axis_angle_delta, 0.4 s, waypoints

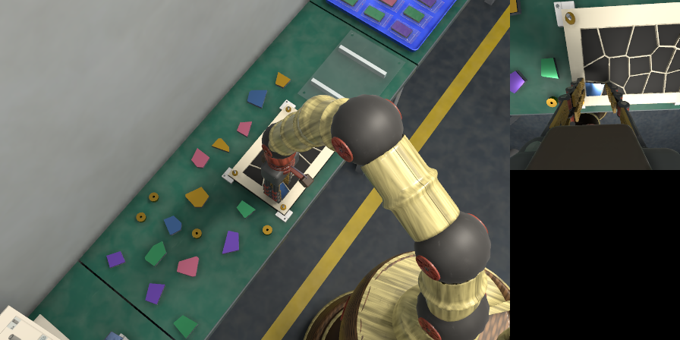R 468 -225 39, -1 1 -100, -25 -97 0, 46. Base. Camera 261 308 1520, 18 -34 -92, -92 -40 -3

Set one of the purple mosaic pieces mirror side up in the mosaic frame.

position: 0.0 0.0 0.8; rotation: -0.66 -0.02 -0.75 0.3; gripper: 5.1
base: 0.0 0.0 0.0
